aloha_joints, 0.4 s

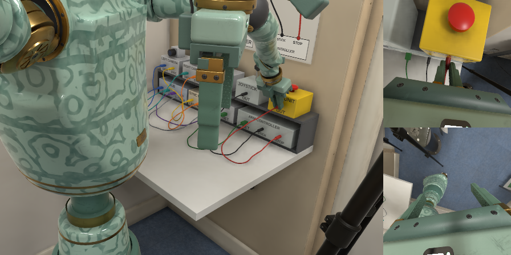R joints 141 64 -118 122 152 -115 92, 349 -298 451, 0 0 -100, 0 -100 0, 110. L joints 95 -13 124 95 -54 -37 -36, 470 512 173, 28 40 -87, 82 -58 0, 11. Torso joints 441. Base. Camera 393 -671 611, -17 89 -43, 98 21 4
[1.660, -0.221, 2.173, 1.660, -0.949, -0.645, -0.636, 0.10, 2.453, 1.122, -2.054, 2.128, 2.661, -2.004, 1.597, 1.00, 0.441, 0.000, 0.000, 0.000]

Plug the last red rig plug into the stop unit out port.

[1.673, -0.225, 2.183, 1.676, -0.927, -0.628, -0.675, 0.24, 2.460, 1.120, -2.054, 2.125, 2.670, -2.010, 1.600, 1.00, 0.438, 0.000, 0.000, 0.000]
